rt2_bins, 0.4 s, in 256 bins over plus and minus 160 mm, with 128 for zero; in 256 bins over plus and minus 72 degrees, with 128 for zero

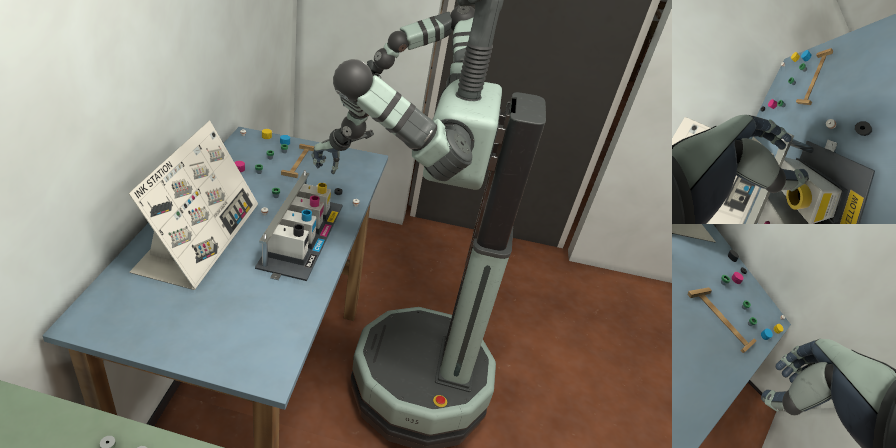R 450 -358 1012, 0 -1 -100, 100 0 0, 30, tips 12 18 104, 18 60 105, 3 61 105, -11 61 102. L 423 25 970, 0 1 -100, -92 40 1, 40, tips 13 -13 104, 20 -67 105, 5 -66 105, -9 -34 55. Base. Camera 38 1474 1864, 18 -78 -59, -96 -28 7

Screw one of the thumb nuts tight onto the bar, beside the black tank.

0 128 128 128 128 128 128 159 128 128 128 128 128 128 128 128 128 128 128 128 115 71 88 128 128 120 123 128 128 128 128 128 128 128 128 128 128 128 128 128 128 128
